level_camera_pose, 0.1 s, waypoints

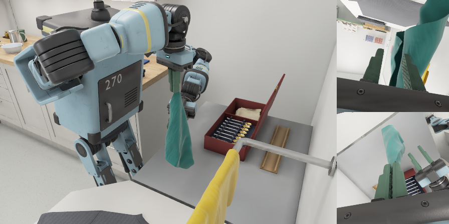R 11 336 723, 0 100 0, -65 0 76, 2. L 9 541 814, -35 31 -88, 93 1 -37, 31. Base. Camera 750, -1 50 86, 100 2 0
R503584431500600500435500576002 L502635454465531412593501463031 B500500500

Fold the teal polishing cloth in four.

R503584431501600500435500576000 L500636451471531409595501470031 B501500500
